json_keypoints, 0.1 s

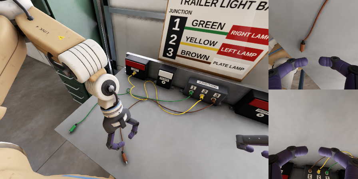R 283 -222 181, 17 0 -99, 0 100 0, 20, tips 0 -18 130, 0 18 130. L 227 102 70, -16 -32 -93, 89 -45 0, 20, tips 0 19 130, 0 -18 131. Base. Head 21 45. Camera 106 28 478, 66 25 -71, 36 -93 0
{"right": {"points": [262.9, -222.4, 298.8, 283.3, -241.9, 180.6, 283.2, -202.4, 180.6], "thumb": [0.0, -18.3, 130.1], "index": [0.0, 17.8, 130.3]}, "left": {"points": [246.4, 140.6, 181.5, 244.7, 93.1, 69.6, 209.0, 111.3, 69.6], "thumb": [0.0, 18.6, 129.8], "index": [0.0, -18.1, 130.6]}, "base": [0.0, 0.0, 0.000], "head": [0.363, 0.788]}

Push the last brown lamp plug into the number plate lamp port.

{"right": {"points": [262.9, -222.0, 298.7, 283.3, -241.7, 180.4, 283.2, -202.0, 180.5], "thumb": [0.0, -18.5, 130.2], "index": [0.0, 18.1, 130.4]}, "left": {"points": [227.9, 142.0, 160.9, 214.9, 94.7, 49.5, 183.8, 120.8, 49.5], "index": [0.0, -18.2, 130.5]}, "base": [0.0, 0.2, 0.001]}
